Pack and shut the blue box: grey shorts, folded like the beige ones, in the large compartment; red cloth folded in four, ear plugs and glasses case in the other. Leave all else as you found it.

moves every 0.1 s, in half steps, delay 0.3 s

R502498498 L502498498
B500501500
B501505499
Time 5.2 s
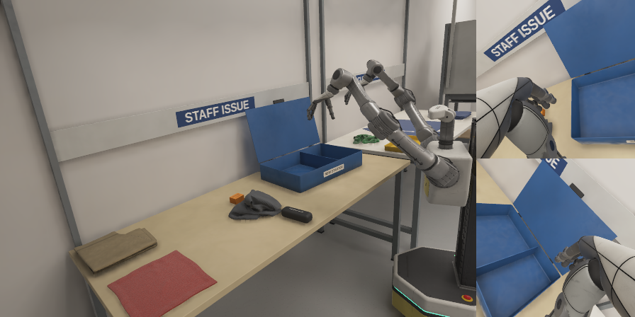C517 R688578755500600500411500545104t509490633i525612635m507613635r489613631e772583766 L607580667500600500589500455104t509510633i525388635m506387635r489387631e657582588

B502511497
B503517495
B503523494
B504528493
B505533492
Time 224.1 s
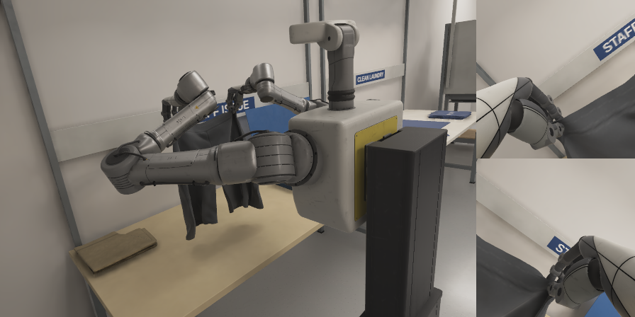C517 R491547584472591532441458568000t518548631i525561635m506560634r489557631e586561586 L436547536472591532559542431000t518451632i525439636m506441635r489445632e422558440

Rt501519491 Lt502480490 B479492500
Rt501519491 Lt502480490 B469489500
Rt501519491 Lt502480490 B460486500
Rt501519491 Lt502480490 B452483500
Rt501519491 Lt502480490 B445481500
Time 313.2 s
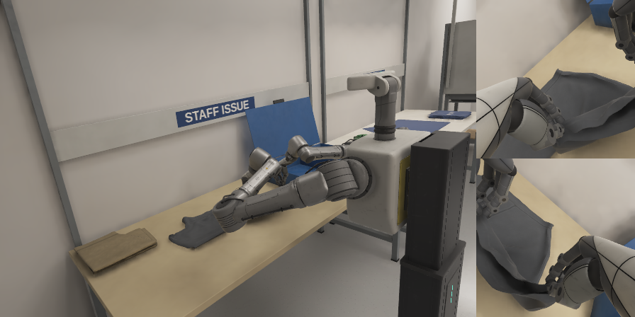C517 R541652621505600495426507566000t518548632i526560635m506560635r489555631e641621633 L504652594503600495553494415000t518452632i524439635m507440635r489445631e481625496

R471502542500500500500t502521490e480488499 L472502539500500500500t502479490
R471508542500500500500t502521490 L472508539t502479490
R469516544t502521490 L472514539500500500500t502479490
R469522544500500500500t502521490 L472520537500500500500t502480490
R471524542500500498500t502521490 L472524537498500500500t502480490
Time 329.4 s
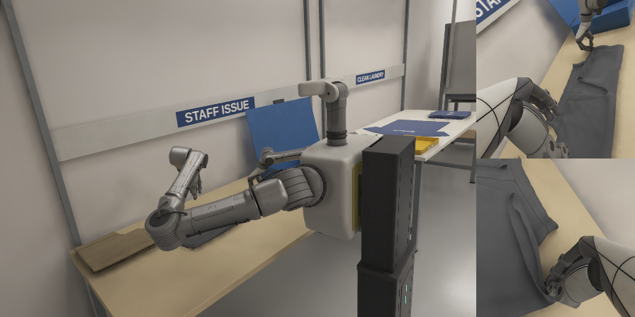C517 R511680665517599496404517522000t518548632i525560635m507559635r489555631e612618638 L442629559500600500498500400044t514479634i525419635m507419635r489418631e436610452

Rt502521490
Rt502521490
Rt502521490
Rt502521490
Rt502521490
R502498498500496500500t502521490 L511502506500502500500
R502496498500492502500t502521490 L530506521500506500500
R502496498500486502500t502521490 L552512540500512500500
R502498500500480502500t502521490 L570516555498518500500
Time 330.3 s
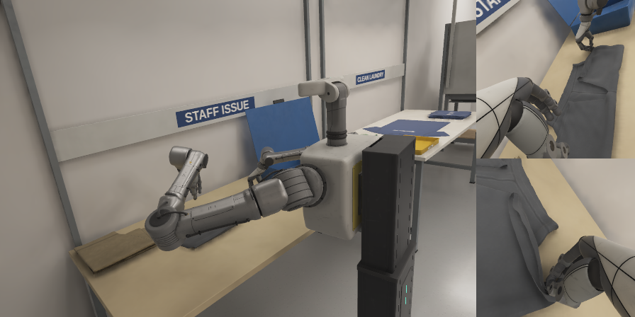C517 R511680665517599496404517522000t518548632i525560635m507559635r489555631e612618638 L442629559500600500498500400044t514479634i525419635m507419635r489418631e437610452

R502496500501476504500t502521490 L580520563498520500500
R502496498501476504500t502521490 L582524565498520500500
R502494498498476502500t502521490 L580524563500520502500
R501494496498474502500t502521490 L580524561500520502500
R502494498501474504500t502521490 L577526560500520500500
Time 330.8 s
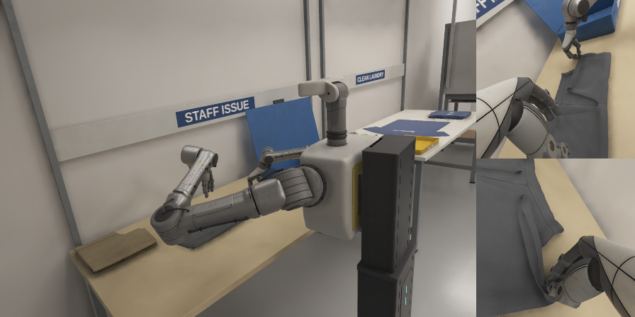C517 R511680665515599498401515507000t518548632i525560635m507559635r489555631e612617638 L455633571500600499486499401044t514479634i525419635m507419635r489418631e437613466

R502496498501476504500t502521490 L577526560500520500500
R502496498500476502500t502521490 L575528560500520500500
R502496498500476502500t502521490 L575528558500520500500
R501496496500476502500t502521490 L573528557500518500500
R501496496500478502500t502521490 L571528557500518500500
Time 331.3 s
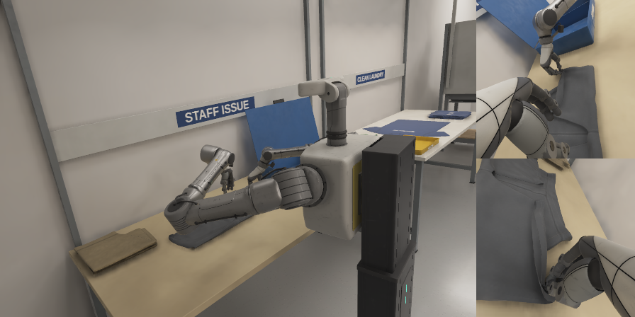C517 R512679666512599501402512487000t518548632i525560635m507559635r489555631e611617639 L474640587499600497470497405044t514479634i525419635m507419635r489418631e443617487

R501496496498480502500t502521490r500499500 L571530557502518500500
R500496498498484502500t502521490 L573532557502518500500
R500496498498486502500t502521490 L573534557500516502500
R500496498500486502500t502521490 L573534557500516502500
R502496498500486502500t502521490 L568536555500516502500
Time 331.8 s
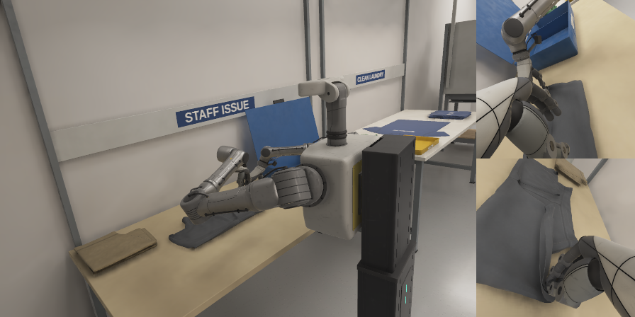C517 R512679665509600504407510464000t518548632i525560635m507559635r489555631e608617639 L495649605498600496452495412044t514479634i525419635m507419635r489418631e453620506

R502496498500486500500t502521490 L566536552500518502500
R501496496498488500500t502521490 L561536548502518500500
R501496496498488500500t502521490 L556536545502516500500
R499496496500488502500t502521490 L550534542502512500500
R500496498500492500500t502521490 L545534537500508502500
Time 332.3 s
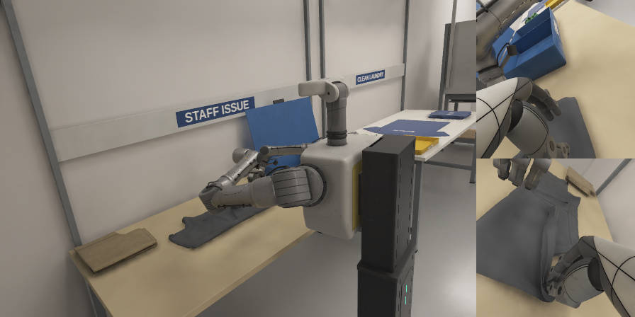C517 R512679666507600504412508452000t518548632i525560635m507559635r489554631e606617638 L514659620496600494439493421044t514479634i525419635m507419635r489418631e468621524

R502498498500496500500t502521490 L540536530e548496532
Rt502521490 L535534526e539488528
Rt502521490 L526528520e530486523
Rt502521490 L518522513e523488516
Rt502521490 L509512507e516494511
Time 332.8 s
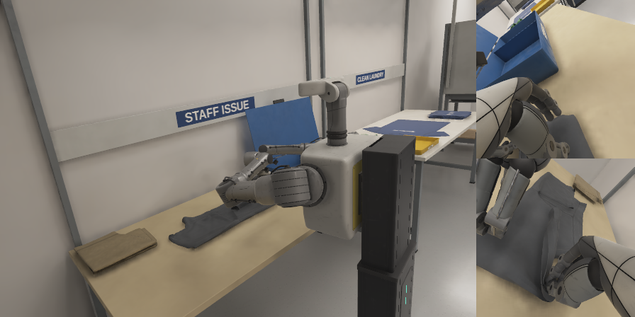C517 R512679666506600504417507445000t518548632i525560635m507559635r489554631e604617638 L527669632495600494431492428044t514479634i525419635m507419635r489418631e483621535

Rt502521490 Le509500505
Rt502521490
Rt502521490
Rt502521490
Rt502521490
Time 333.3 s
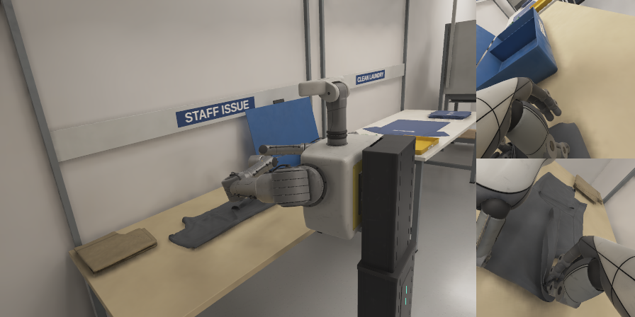C517 R512679666506600504417507445000t518548632i525560635m507559635r489554631e604617638 L531675636495600494431492428044t514479634i525419635m507419635r489418631e487618539

R500496498t502521490
R497496496t502521490 L497498494
Rt502521490
Rt502521490
Rt502521490
Rt502521490
Rt502521490
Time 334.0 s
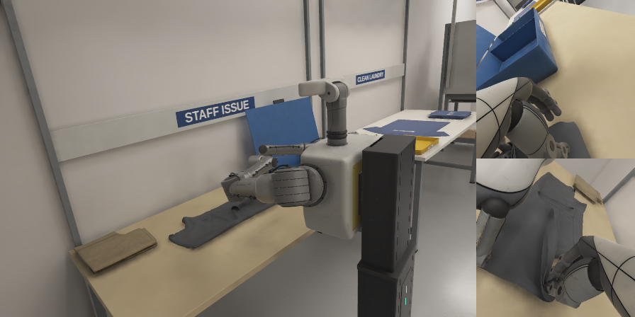C517 R511679665506600504417507445000t518548632i525560635m507559635r489554631e604617638 L531675635495600495431493428044t514479634i525419635m507419635r489418631e487618538

Rt502521490
Rt502521490
Rt502521490 L502500498
Rt502521490 L502506498e507494505
Rt502521490 L504514499e507490505
Rt502521490 L504520501e512492508
Rt502521490 L506522501e516498509
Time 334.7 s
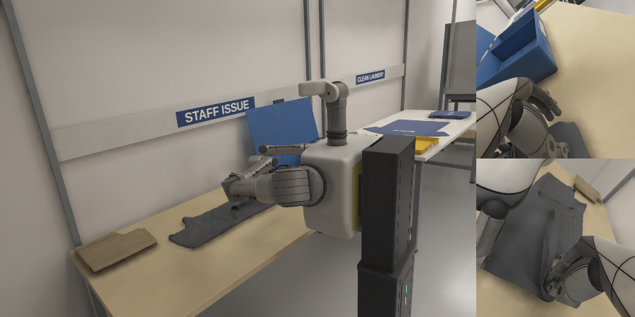C517 R511679665506600504417507445000t518548632i525560635m507559635r489554631e604617638 L531675636495600495431493428044t514479634i525419635m507419635r489418631e487619538

Rt502521490 L506520501e515498507
Rt502521490 L504518499e513498506
Rt502521490 L502514498e509494505
Rt502521490 L499510496e507494505
Rt502521490 L499506496e507494505
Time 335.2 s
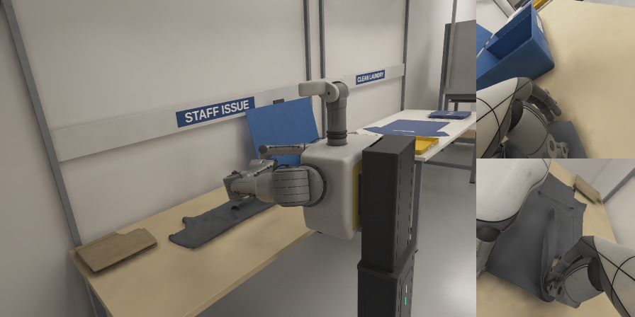C517 R511679665506600504417507445000t518548632i525560635m507559635r489554631e604617638 L532681637495600495431492428044t514479634i525419635m507419635r489418631e488617540

Rt502521490 L499504496e507494507
Rt502521490 L501502496e505490505
Rt502521490 L499502496e505492505
Rt502521490 Le507498503
Rt502521490
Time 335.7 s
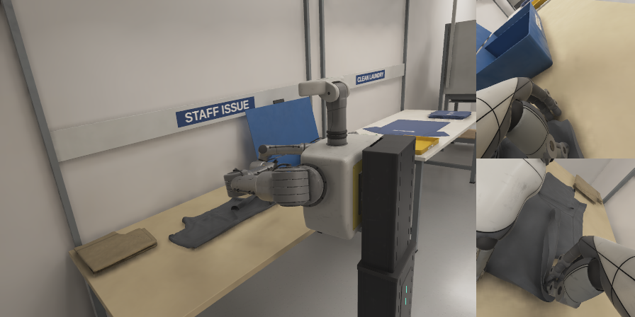C517 R511679665506600504417507445000t518548632i525560635m507559635r489554631e604617638 L532683637495600495431493428044t514479634i525419635m507419635r489418631e489615540

Rt502521490
Rt502521490 Lt500501500
Rt502521490 Li500499500
Rt502521490
Rt502521490 Lt500498500i500501500m500502500r500502500
Rt502521490 L501502496t500492499i499503500r500506500
Rt502521490 Lt501483497i499509499m500504499
Rt502521490 Lt502477495i499513498m500506499r500504500
Rt502521490 Lt502478494i499514497m500507498r500503500
Rt502521490 Lt500487496i500508498m500506499r500504500
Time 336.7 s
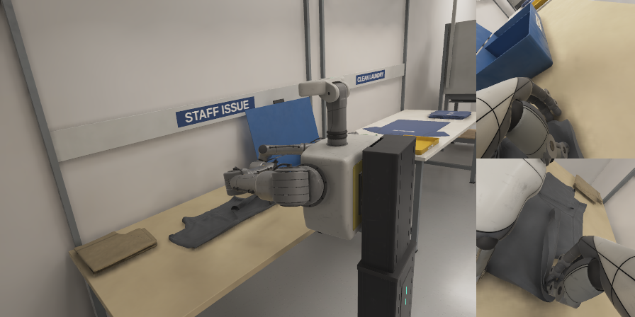C517 R511679665506600504417507445000t518548632i525560635m507559635r489554631e604617638 L532683637495600495431493428042t514478634i525419635m507420635r489420631e488613541

Rt502521490 Lt499496500i500503500m500504500r500506500
Rt502521490 Lt498503502i500499501r500505500
Rt502521490 Lt498504502m500501501r500504500
Rt502521490 Lt498504502i500499501m500501501r500504500
Rt502521490 Lt499502501i500500501
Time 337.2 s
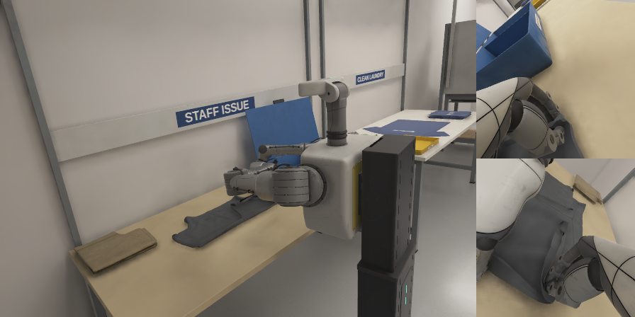C517 R511679665506600504417507445000t518548632i525560635m507559635r489554631e604617638 L532684637495600495431493428010t518457630i524434633m507429633r489428631e489614541

Rt502521490 Lt499502501m500501500r500503500
Rt502521490 Lt499497499i500504499m500503499
Rt502521490 Lt500494498i500505499m500504499r500502500
Rt502521490 Lt500488496i500508498m500505499
Rt502521490 Lt501482493i499510496m500506498
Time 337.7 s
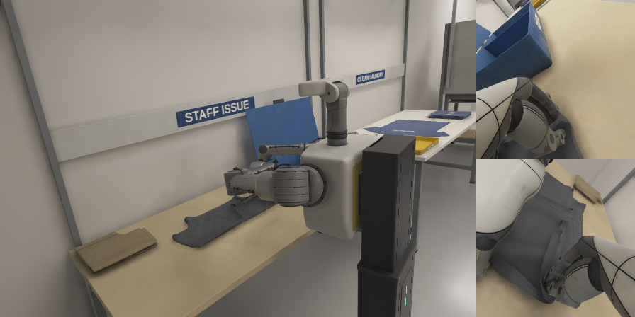C517 R511679665506600504417507445000t518548632i525560635m507559635r489554631e604617638 L532684637495600495431493428013t517460632i524433634m506430634r489434631e489613541

Rt502521490 Lt501483493i499510496r500502500
Rt502521490 Lt501484494i499510497m500505499
Rt502521490 Lt501485494r500502500
Rt502521490 Lt501484494i499510497m499506499r500502500
Rt502521490 Lt501483493i498511496m499507498r500503500
Rt502521490 Lt501483493
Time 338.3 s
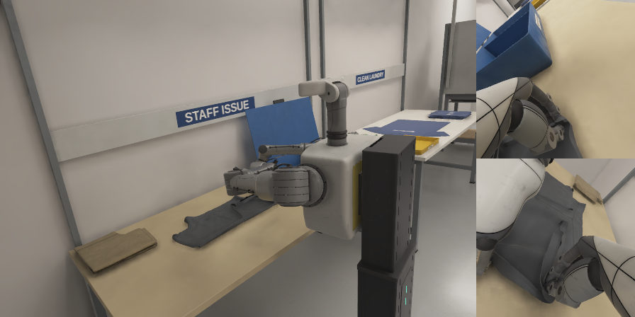C517 R511679665506600504417507445000t518548632i525560635m507559635r489554631e604617638 L532684637495600495431493428002t518454631i524438633m507435634r489436631e489614541

Rt502521490 Lt501482492i499512496m500507497r500503500
Rt502521490 Lt501482492m500507497
Rt502521490 Lt501482492
Rt502521490 Lt501481492i498512495m500508497r500502499
Rt502521490 Lt501481492
Rt502521490 Lt501481491i498513495
Rt502521490 Lt501481491r500502500
R500494498t502521490 L499496496t501481491
R499484496500498502500t502521490 L497486494502500498500t502481491e496490503
R499470494498496502500t502521490 L495470493504500497500t501481492e486476502
R496456490498494502500t502521490 L492454491504500497500t501481491
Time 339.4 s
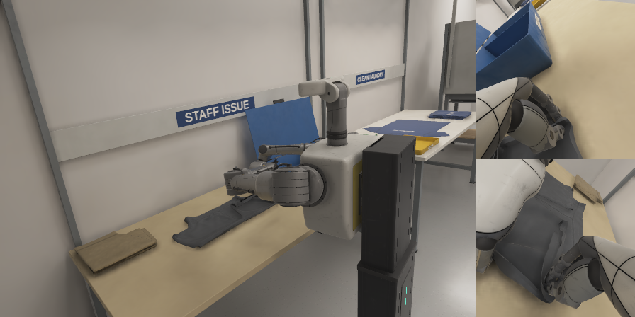C517 R511679665506600504417507445000t518548632i525560635m507559635r489554631e604617638 L532684637495600495431493428001t518454631i524439634m506436635r489440632e489613541

R492446489498494502500t502521490 L492446487504500497500t501481491
R490446488496494503500t502521490 L489446486504500497500t501481491m500508497
R489448486496494503500t502521490e487476504 L487446484t501481491
R487446484498494502500t502521490 L483448483502500498500t501481491
R484446480498494502500t502521490 L482448481t502481492i498513495
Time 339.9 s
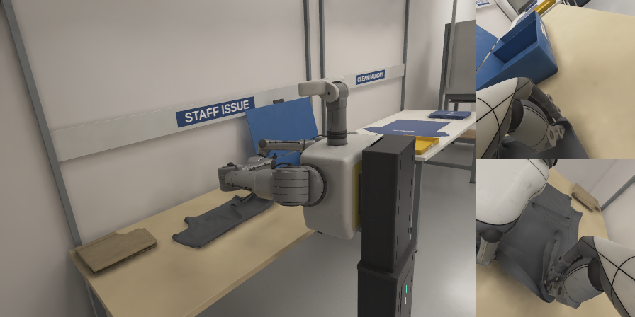C517 R510669664504600503419505442000t518548632i525560635m507559635r489554631e604614639 L531674635497600497431496428000t518454631i525439634m506437635r489441632e483608539

R482446479t502521490 L482450479t502481492
R480448477498496502500t502521490 L480450477502500498500t502480491e473476486
R478448477498494502500t502521490 L478452475t502480491i498514495r500501499e470474481
R476452476498494502500t502521490 L476454476t502480491m499509497e475476484
R475454474498494500500t502521490 L475458474500500498500t502480491r500501500e474484480
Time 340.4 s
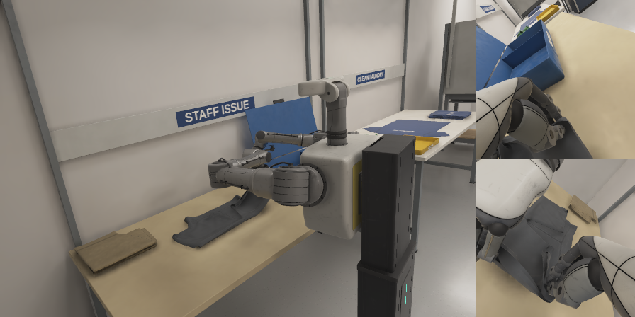C517 R506656660501600501422502438000t518548632i525560635m507559635r489554631e602608640 L526661631498600499431498428000t518454632i524439635m507437635r489441632e474601535

R475456472498494500500t502521490 L475460474501502496500t502479490i498514494r500502500e474486480
R473458472500494500500t502521490 L473462472t502479490
R473462470t502521490 L473464472502500498500t502479490
R473462470500496500500t502521490 L473466470502500498500t502479490i498514494
R470462469500494502500t502521490 L471466471502500498500t502479490
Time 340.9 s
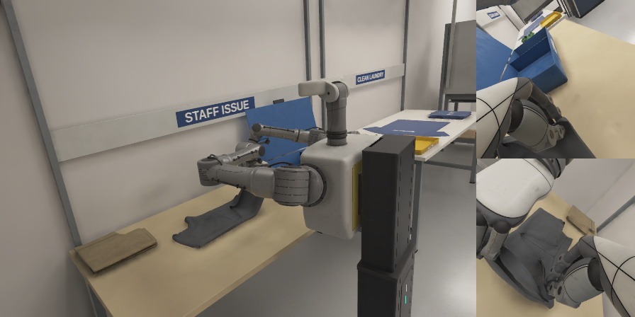C517 R499644654500600500425500434000t518548632i525560635m507559635r489554631e597603641 L519650625500600501431501428000t518454632i524439635m506438635r489442632e466595529

R468464467500494502500t502521490 L468466469502500498500t502479490
R466468465500494500500t502521490 L466468467502500498500t502479490
R466468465t502521490 L466472465502500498500t502479490
R463470464500496500500t502521490 L466472465502500498500t502479490
R463470462500494500500t502521490 L463474464502500498500t502479490
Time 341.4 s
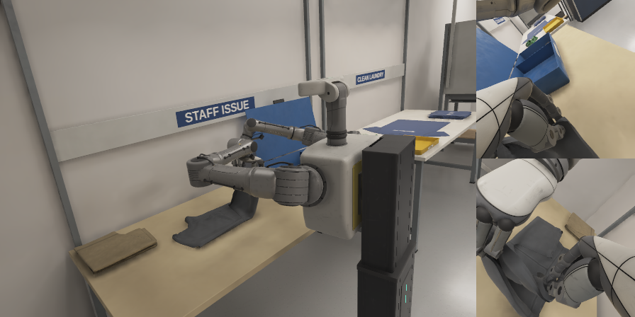C517 R491635646500600500428500430000t518548632i525560635m507559635r489554631e589600640 L512641618502600503431504428000t518454632i525439635m506438635r489443631e457591520

R465474463500494500500t502521490 L466476465502500498500t502479490e476492466
R471478471t502521490 L473482472t502479490e481492473
R480486479500498502500t502521490 L482488481500500498500t502479490
R492492489t502521490 L492494489t502479490
Rt502521490 Lt502479490
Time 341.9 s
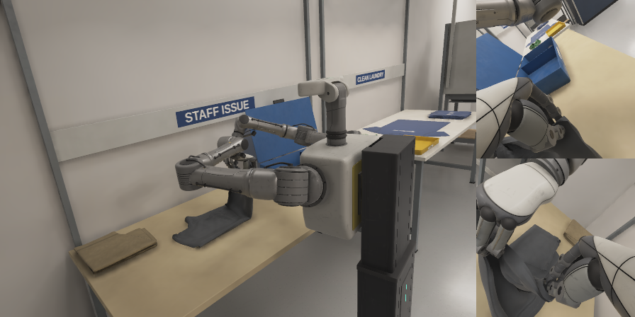C517 R481628637500600500432500427000t518548632i525560635m507559635r489554631e580597638 L502635610504600505431507428000t518454632i525439635m506438635r489443631e450589510

R502498498500500500500t502521490 Lt502479490
Rt502521490 Lt502479490
Rt502521490 Lt502479490
Rt502521490 Lt502479490
Rt502521490 Lt502479490
